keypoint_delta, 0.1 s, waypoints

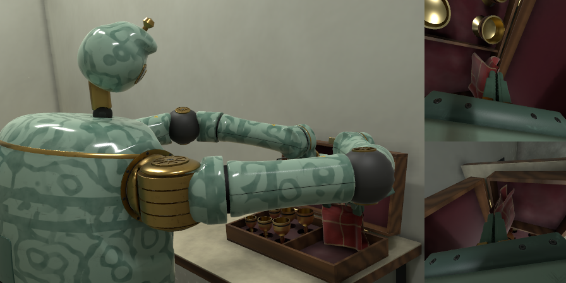R 320 457 1203, 17 85 50, -63 48 -60, 2. L 262 460 1284, 39 87 31, 64 -49 59, 2. Base. Camera 586, -2 21 98, 100 8 0

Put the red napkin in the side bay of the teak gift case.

R486509489497504496502499502 L487508490495504495501499500 B500500500
